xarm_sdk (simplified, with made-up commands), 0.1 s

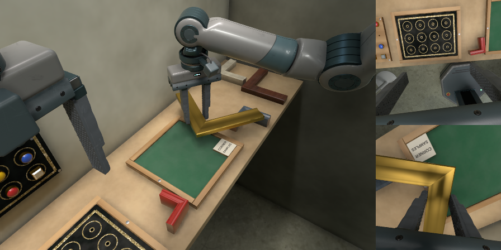R 645 -206 75, 0 0 -100, 64 77 0, 45. L 563 230 300, 0 0 -100, 0 -100 0, 128. Base. Camera 342 271 553, 43 -61 -67, -84 -54 -5
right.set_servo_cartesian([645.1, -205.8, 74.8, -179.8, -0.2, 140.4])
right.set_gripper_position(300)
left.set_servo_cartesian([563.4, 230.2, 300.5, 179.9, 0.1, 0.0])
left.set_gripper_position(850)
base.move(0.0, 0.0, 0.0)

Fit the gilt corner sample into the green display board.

right.set_servo_cartesian([651.2, -177.6, 74.8, -179.8, -0.2, 128.4])
right.set_gripper_position(234)
left.set_servo_cartesian([563.4, 230.3, 300.4, 179.9, 0.1, 0.0])
base.move(-0.1, 0.1, 0.0)
